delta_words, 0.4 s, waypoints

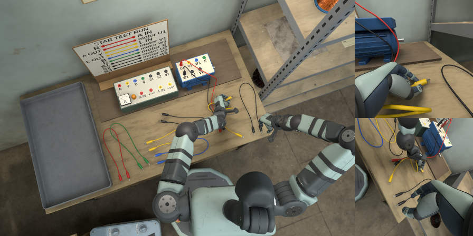R 412 1297 267, 17 94 -28, -54 33 78, 17, tips 13 19 104, 12 60 105, 6 36 62, -8 34 55. L 266 1438 456, 61 70 36, 51 0 -86, 2, tips 14 -29 103, 14 -49 104, 5 -37 58, -8 -34 52. Base. Camera 2268, 0 97 24, 100 0 0

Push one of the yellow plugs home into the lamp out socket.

R right 0 tipaway 0t500500500i500500500m500500500r500501500 L down 1 near 1 tipaway 0 close 2t500490497i500509498m500500496r500500497 B500500500
